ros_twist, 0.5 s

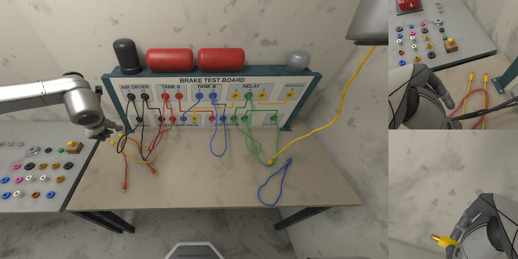R 525 -445 650, 92 -39 -1, -38 -89 -27, 0, tips 18 40 122, 19 63 123, 7 48 68, -11 47 60. L 554 322 243, 43 -35 -83, 1 -92 39, 10, tips 17 -32 122, 18 -70 124, 6 -46 80, -11 -43 71. Base. Head -1 47. Camera 134 -1 704, 68 -1 -73, -1 -100 0

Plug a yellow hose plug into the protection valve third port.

right_twist: {linear: {x: 0.000, y: 0.000, z: 0.000}, angular: {x: 0.00, y: 0.00, z: 0.00}}
right_gripper: {position: 0.000}
right_thumb: {thumb_x: 0.000, thumb_y: 0.000, thumb_z: 0.000}
right_index: {index_x: 0.000, index_y: 0.000, index_z: 0.000}
right_middle: {middle_x: 0.000, middle_y: 0.000, middle_z: 0.000}
right_ring: {ring_x: 0.000, ring_y: 0.000, ring_z: 0.000}
left_twist: {linear: {x: 0.000, y: 0.000, z: 0.000}, angular: {x: 0.00, y: 0.00, z: 0.00}}
left_gripper: {position: 0.010}
left_thumb: {thumb_x: 0.000, thumb_y: 0.000, thumb_z: 0.000}
left_index: {index_x: 0.000, index_y: 0.000, index_z: 0.000}
left_middle: {middle_x: 0.000, middle_y: 0.000, middle_z: 0.000}
left_ring: {ring_x: 0.000, ring_y: 0.000, ring_z: 0.000}
cmd_vel: {linear: {x: 0.000, y: 0.000}, angular: {z: 0.000}}
head: {pan: 0.00, tilt: 0.00}
